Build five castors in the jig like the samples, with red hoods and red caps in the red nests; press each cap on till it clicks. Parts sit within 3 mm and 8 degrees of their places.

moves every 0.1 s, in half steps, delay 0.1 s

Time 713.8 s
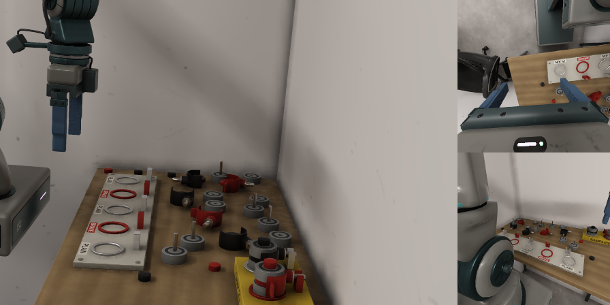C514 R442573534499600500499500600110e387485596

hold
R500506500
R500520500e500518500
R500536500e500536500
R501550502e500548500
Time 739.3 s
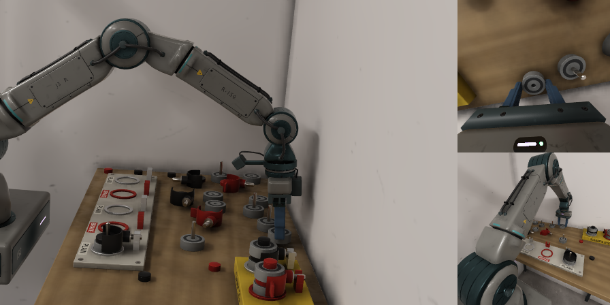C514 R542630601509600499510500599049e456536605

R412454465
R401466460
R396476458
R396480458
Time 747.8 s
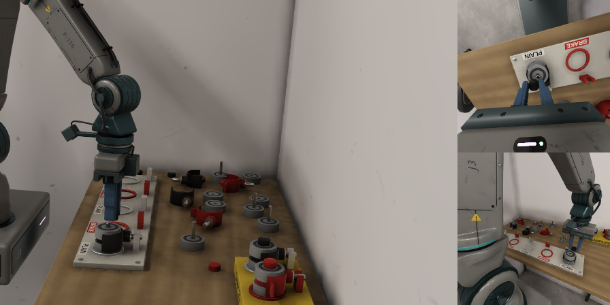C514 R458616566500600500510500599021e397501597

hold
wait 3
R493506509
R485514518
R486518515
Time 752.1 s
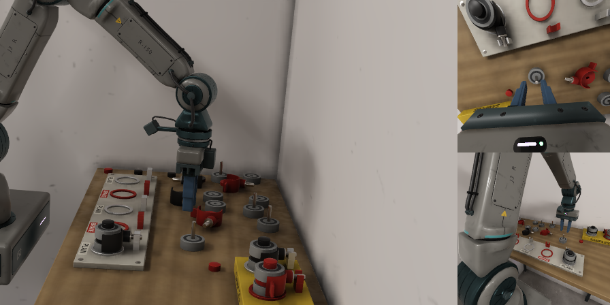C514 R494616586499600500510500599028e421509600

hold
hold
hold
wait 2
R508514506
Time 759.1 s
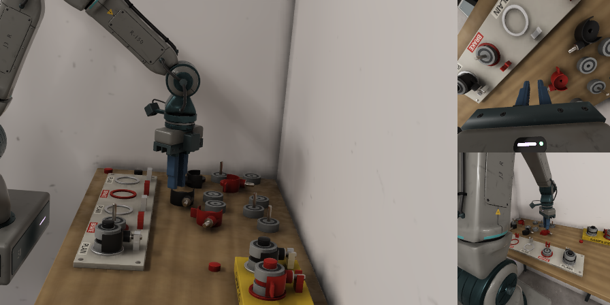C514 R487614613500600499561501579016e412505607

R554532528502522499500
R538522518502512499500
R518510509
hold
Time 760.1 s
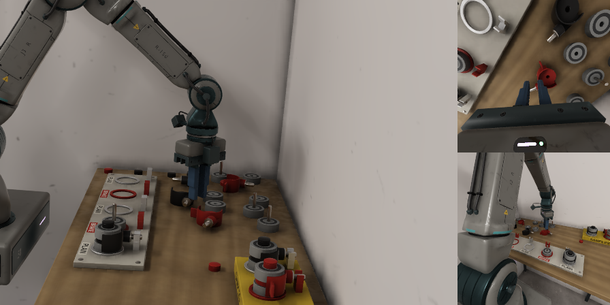C514 R497620618500600500571500570016e425511610

R515526507
R515540507
R510544505
R505538502
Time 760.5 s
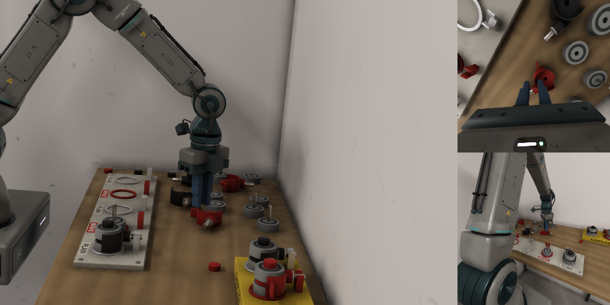C514 R499626619499600500571500570016e429513611

R503526501
R500512500
R499504498
hold
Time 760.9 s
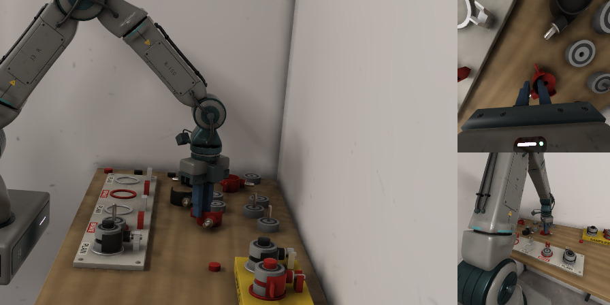C514 R500631620500600500571500570016e432516612

R500500500499500498484
hold
hold
hold
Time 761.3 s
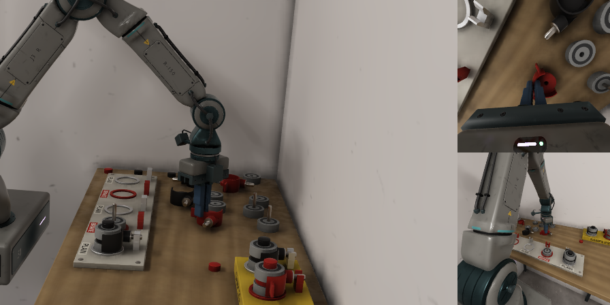C514 R500631620500600500571500570004e432515612

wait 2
R494482496
R486466490500496500500
R472456480500480500500
R461460473500460500500
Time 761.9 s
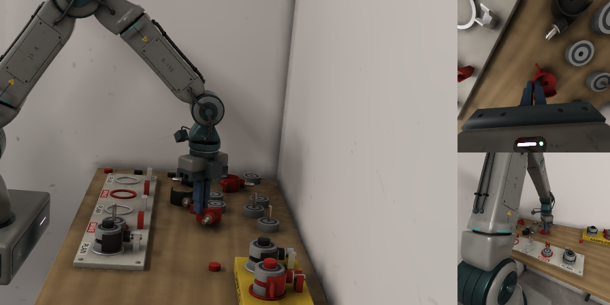C514 R499628619501600500571500571003e430514611

R458468470498442501500
R459476474498432501500
R462484477499428503500
R464486476500428500500
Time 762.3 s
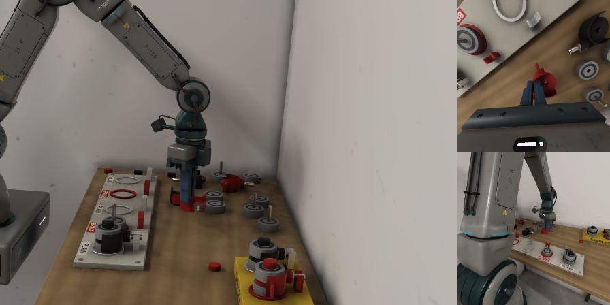C514 R491621614501600500541500591003e420509607

R464486475500428500500
R464486475500428500500
R464486475498428501500
R462486475498428501500
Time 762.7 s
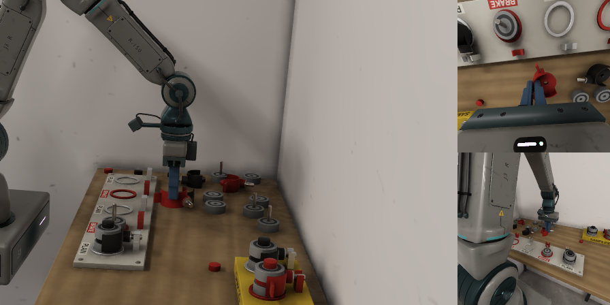C514 R483618609500600500491500600003e413506603

R462486475498428501500
R462488475500428500500
R464490475500428500500
R462488475500428500500
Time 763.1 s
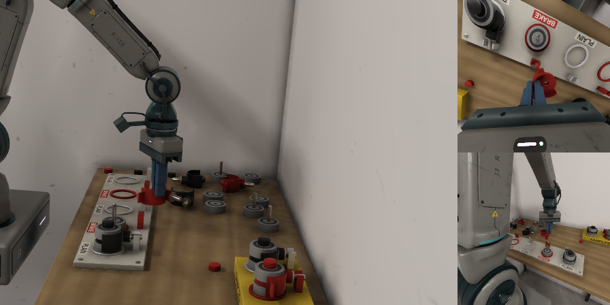C514 R475615604500600500444500583003e405503601

R461488473498428501500
R459490474498432501500
R464498476498450501500
R470504481500470500500
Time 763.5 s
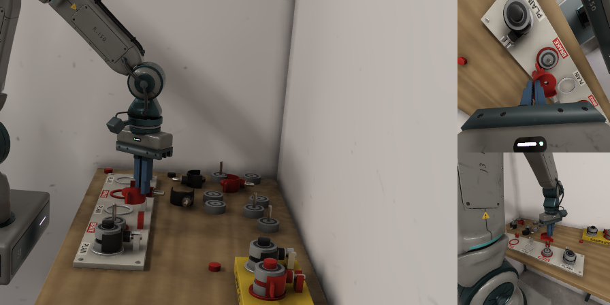C514 R467613599500600501411500546003e397501601

R483504487500486500500
hold
hold
hold
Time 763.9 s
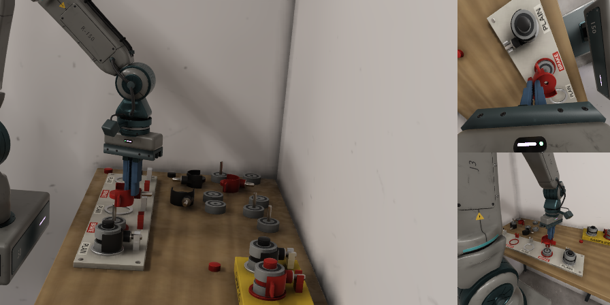C514 R463614596500600501406500533003e394501601

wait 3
R490508495
R483516489
R486520490
R494518496
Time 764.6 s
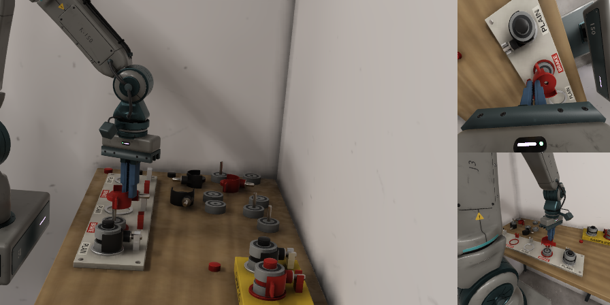C514 R462615595500600501406500533003e393501601

R500524500
R500528500
R500532500
R500532500
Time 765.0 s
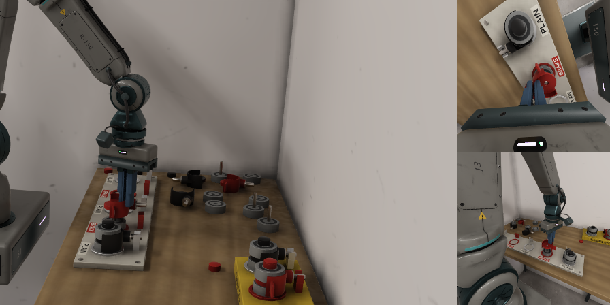C514 R461620595500600501406500533003e396501600

R500528500
R500520500
R500510500
hold
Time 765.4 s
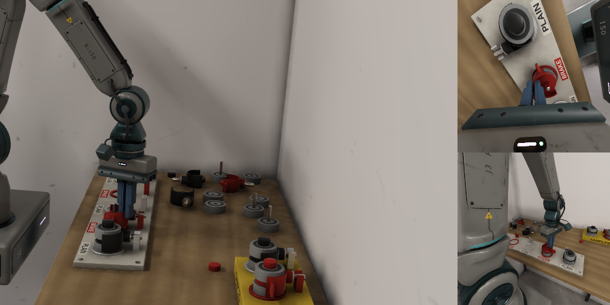C514 R461626595500600501406500533003e401502599

R500500500
hold
hold
R500500500500498500511
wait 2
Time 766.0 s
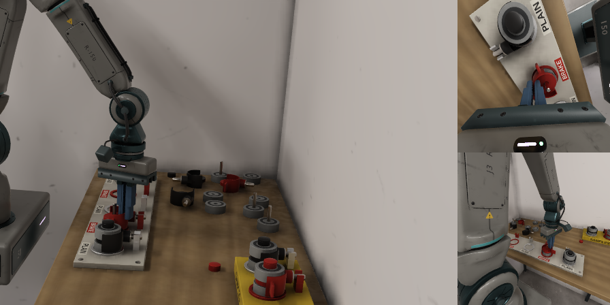C514 R461626595500600501406500533005e401502599

hold
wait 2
R500482500
R504462505
R522450526
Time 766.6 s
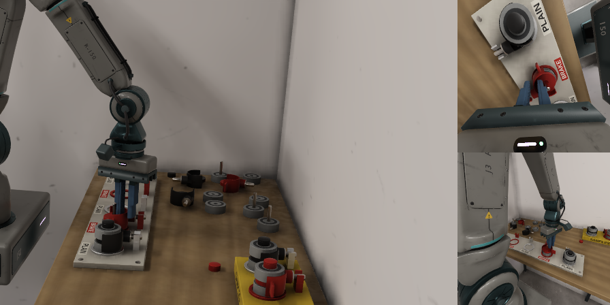C514 R461624595500600501405500532014e401502599

R542454549500500500516
R562472567
R570490579500500500527
R574502584
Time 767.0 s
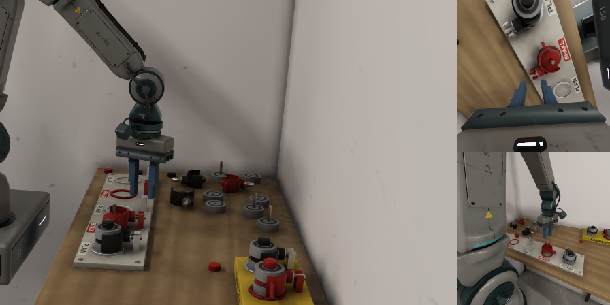C514 R470616605500600500405500532044e400502601

R574508584500500500516
R573510583
R573510583
R572508585
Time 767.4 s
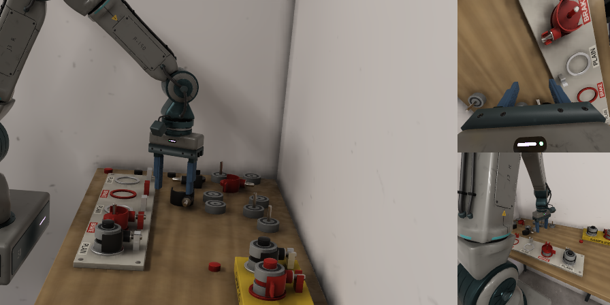C514 R486618622500600500405500532063e415506603

R571508583
R567508578
R562508567
R546506552
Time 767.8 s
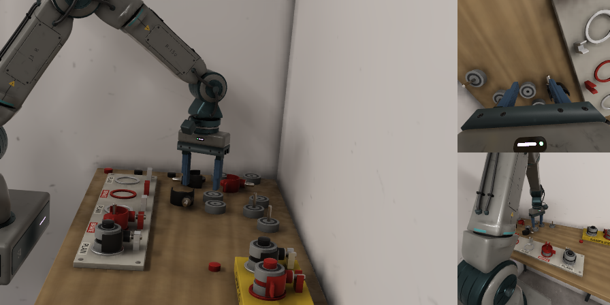C514 R500620638500600500405500532063e429513609

R531504534
R514500516
R506500504
hold
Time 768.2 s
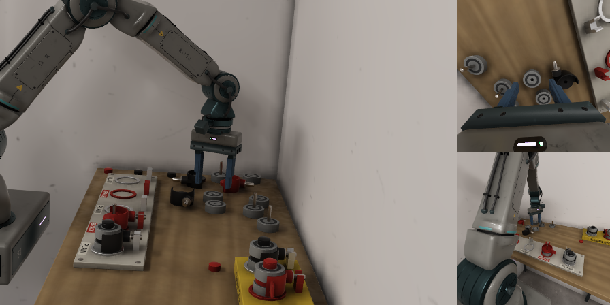C514 R506620644500600500405500532063e436518613

hold
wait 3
R506516504
R510532509
R512550511
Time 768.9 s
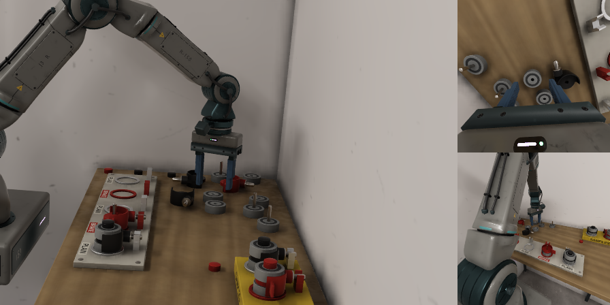C514 R506622644500600500405500532063e436518613

R508554510
R504546505
R501532502
hold
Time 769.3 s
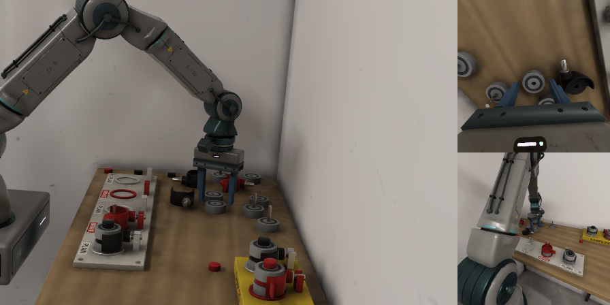C514 R508632646500600500405500532063e442523615

R500504500
hold
R500500500502500499481
hold
hold
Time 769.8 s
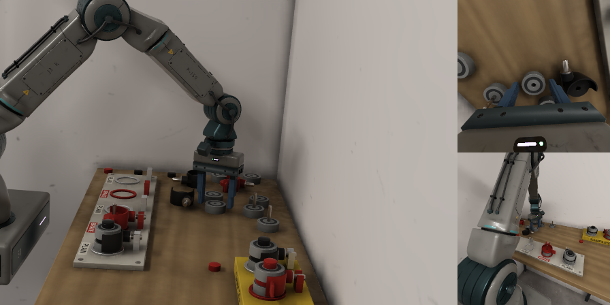C514 R508633646500600500405500532057e443524615

hold
hold
R500500500500500500494
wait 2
R496482495
R487464486500502500500
R465454466500506500500
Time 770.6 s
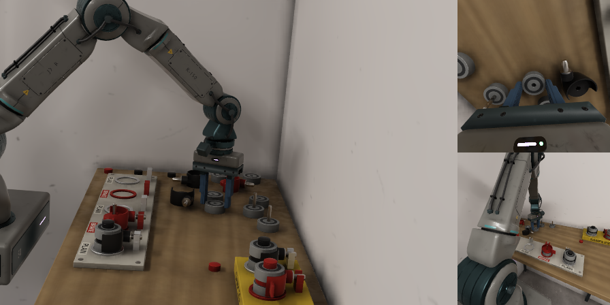C514 R508632646500600500405500532048e442523614

R444456448500512500500
R430460433500522500500
R423466425499530503500
R420472422499534503500
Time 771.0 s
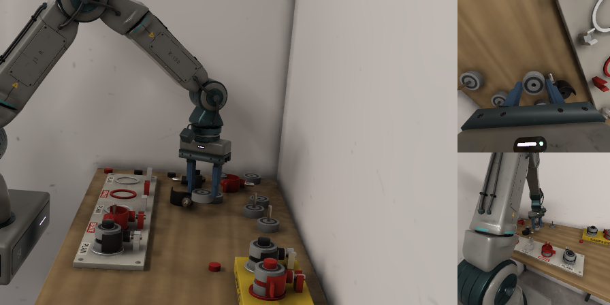C514 R498623637501600501409501540048e430514610

R418476423501534502500
R418476423500534500500
R418474423500534500500
R420474422500536500500
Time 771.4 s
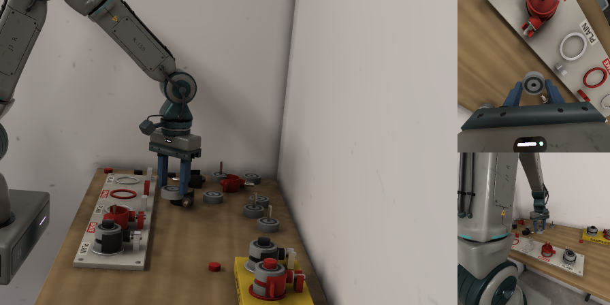C514 R481618621501600501421500561048e412505605

R420476422501534502500
R426480426499530503500
R433486434499524503500
R449496452500516500500
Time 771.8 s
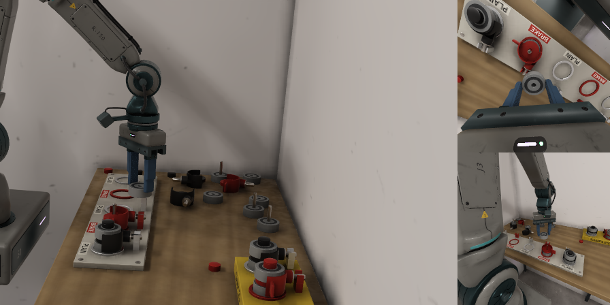C514 R465613606501600501437500578048e394501603

R465504468
hold
R496502495
hold
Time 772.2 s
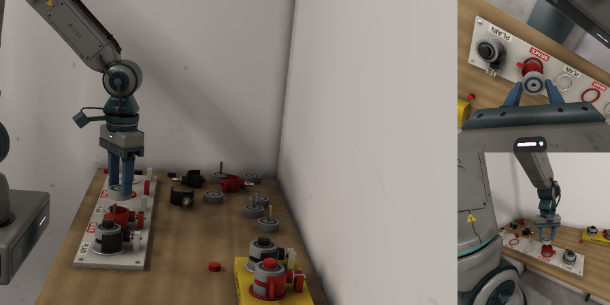C514 R457613599501600501443500582048e387500603

hold
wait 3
R493506492498500501500
R485514486
R487520488
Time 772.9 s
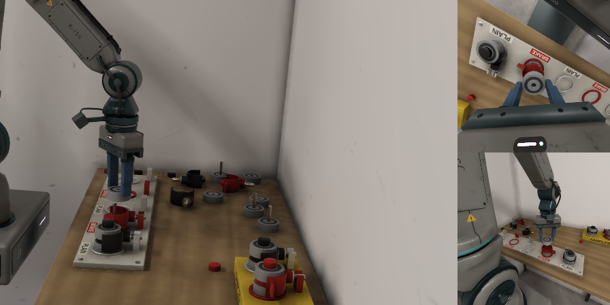C514 R456614598500600500443500582048e387500603

R494522496
R500526500
R500530500
R500530500
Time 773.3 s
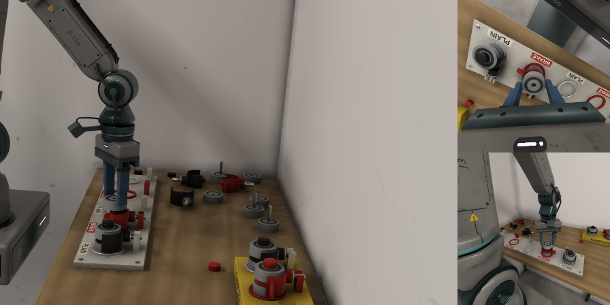C514 R455619597500600500443500582048e389500602

R500524500
R500514500
hold
hold
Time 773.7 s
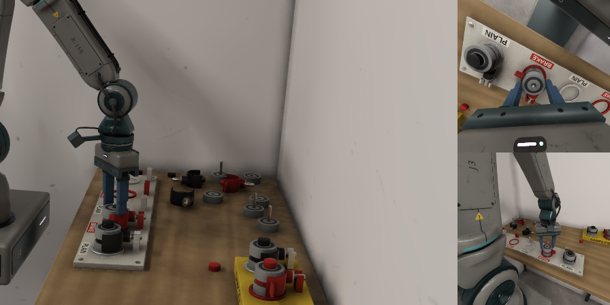C514 R455623597501600500443501582048e393501602

R500500500500500500511
hold
hold
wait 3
R503480497
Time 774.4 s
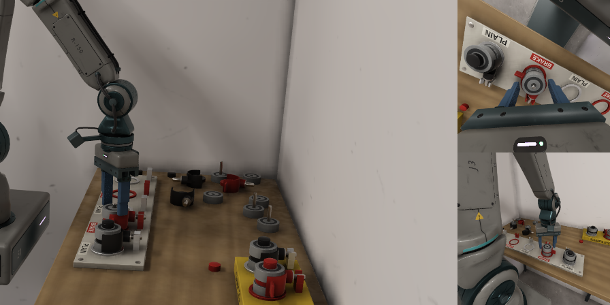C514 R455623597500600500443500582059e393501602

R514462491
R539458474500504500500
R569468455500506500492
R590486441500512500500
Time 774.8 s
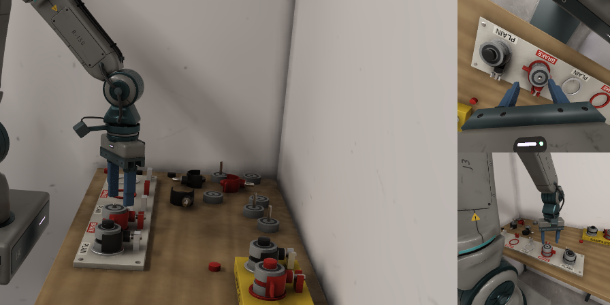C514 R460616594501600500444501583059e392501602

R595500437500516500486
R597510437500518500500
R598512434500518500492
R598514436500520500500
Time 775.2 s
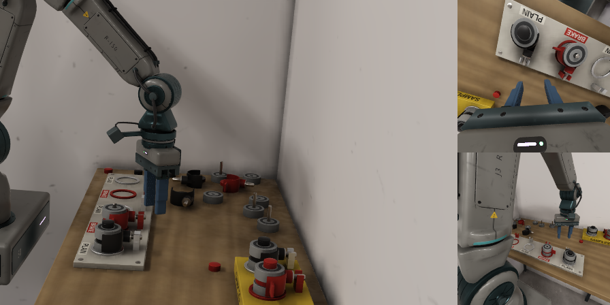C514 R479616581500600500453500588035e408504597

R597514437500520500500
R593512440500518500500
R585510445499514498500
R563508457499508498500
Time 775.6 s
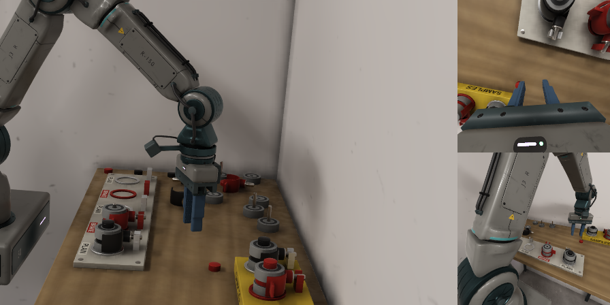C514 R498619568499600500465499594036e426512591

R541506471
R521502486
hold
hold
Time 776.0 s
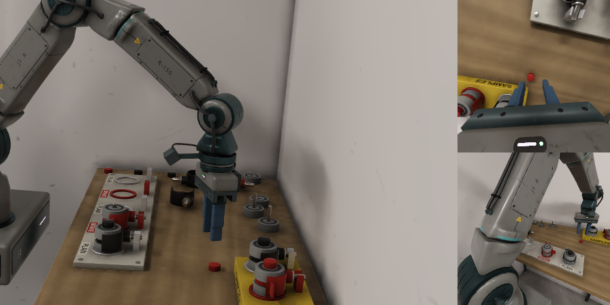C514 R506620562500600500467500594036e433517588

hold
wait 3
R507518495500502500500
R512540492
R514562491
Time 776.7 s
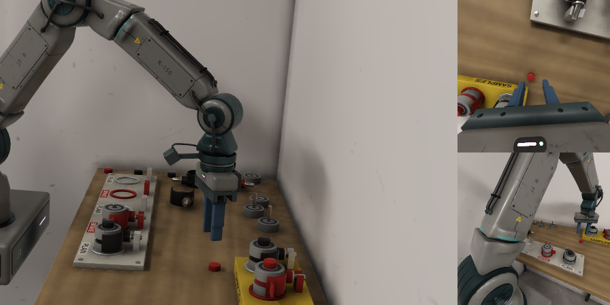C514 R506621562500600500468500595036e434518588

R511566494
R505556496
R502538499
R500518500
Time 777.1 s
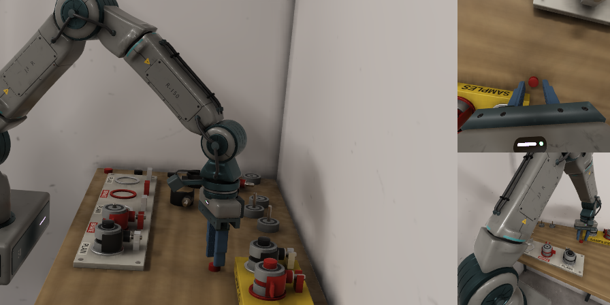C514 R508634561500600500468500595036e441523585

hold
hold
R498498501500500500464
hold
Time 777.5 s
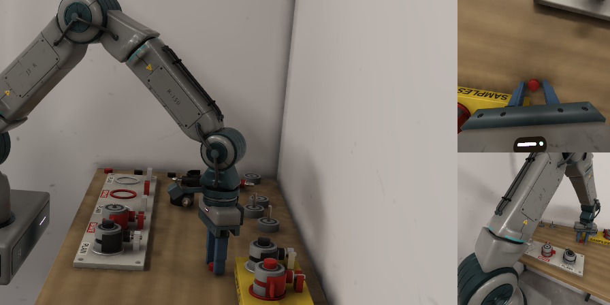C514 R508636561500600500468500595036e442524585

hold
hold
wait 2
R494482502
R482464510
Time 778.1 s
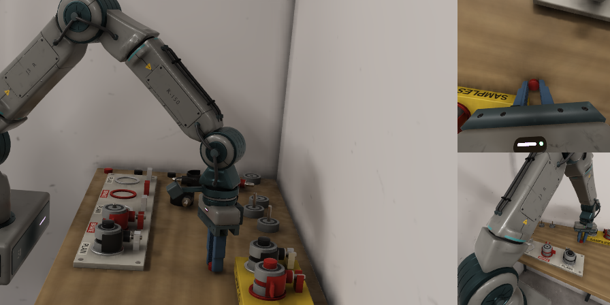C514 R508636561500600500468500595021e442524585

R457452528
R431456545
R414462557
R405468561
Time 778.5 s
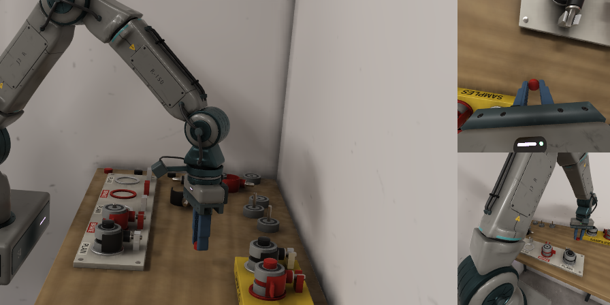C514 R498627568501600500468500595021e433516589

R403474563
R403476563
R403476563
R403476561
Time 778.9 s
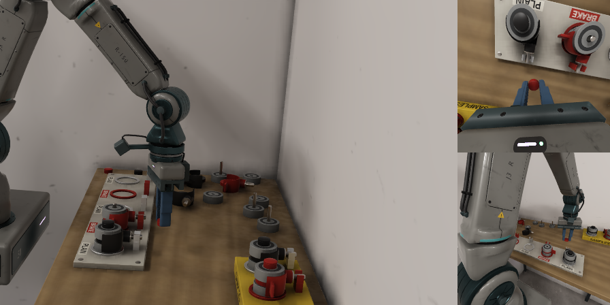C514 R479621581501600500468501595021e415507596

R407476560
R415478555
R437484543
R459490527
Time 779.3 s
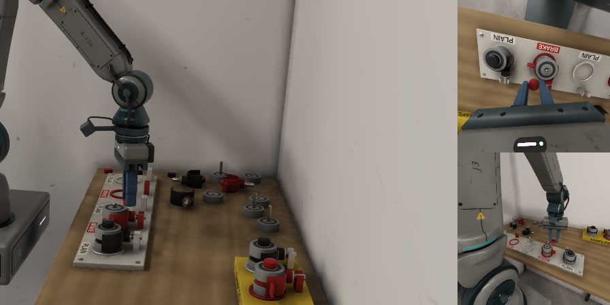C514 R461617593501600500468501595021e396501601

R481496513
R493498505
hold
hold
hold
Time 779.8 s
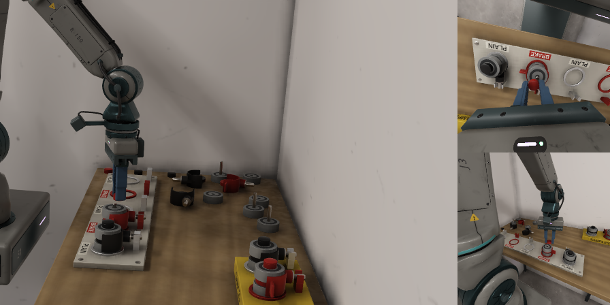C514 R457616595500600500468500595021e389500602

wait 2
R491508505
R485514512
R485518512
R493518505
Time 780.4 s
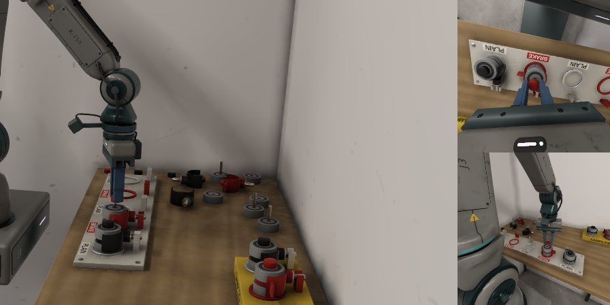C514 R455617597500600500468500595021e389500602

R500520500
R499520498
R500518500
R500520500
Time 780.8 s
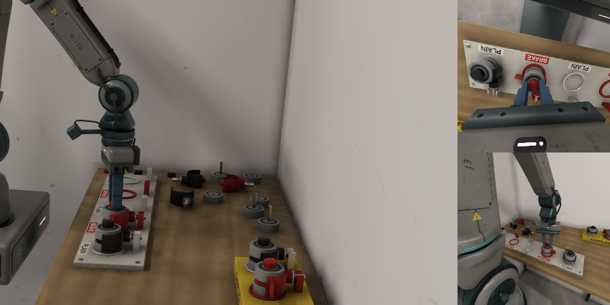C514 R455621597500600500468500595021e391500602

R500522500
hold
hold
R500510500
R500502500
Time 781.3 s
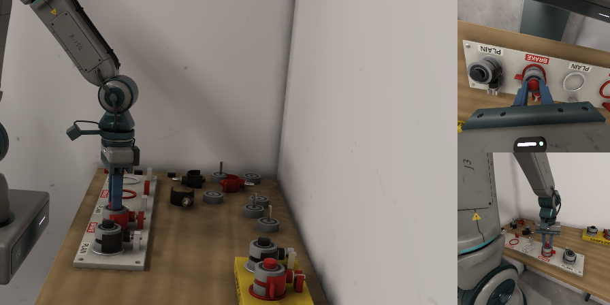C514 R455621597500600500468500595021e392500602

R500500500
R500500500500500500512
hold
hold
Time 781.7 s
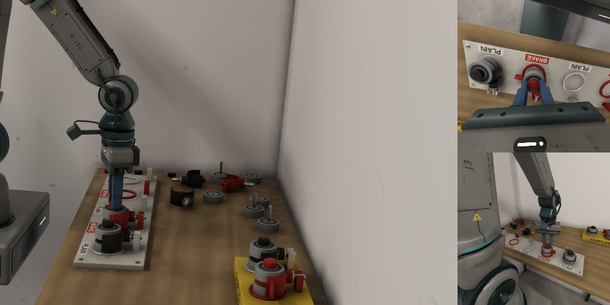C514 R455621597500600500468500595034e391501602

hold
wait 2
R504480501
R514462504
R545456514
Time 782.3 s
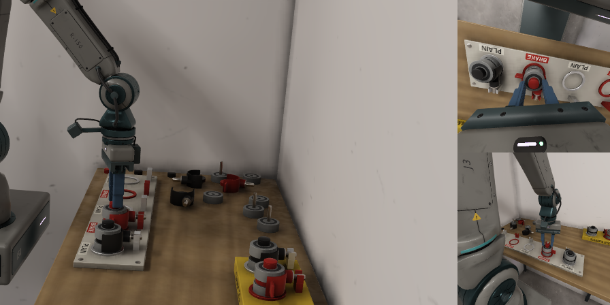C514 R456618597500600500468500595033e391500602

R579464525500500500494
R602480532
R610494536
R612504535
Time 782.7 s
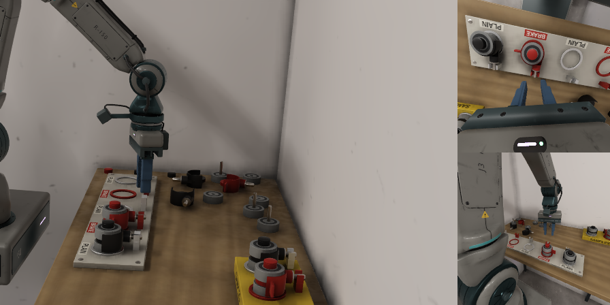C514 R471612602500600500468500595027e397501602

R614508536
R614510536
R612508537
R614508536
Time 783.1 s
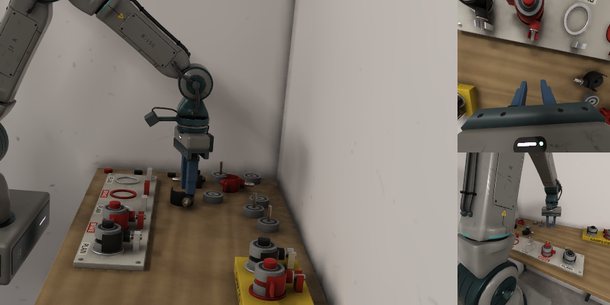C514 R495614609499600499468500595027e418507603

R614508535
R612510535
R612508535
R607506535
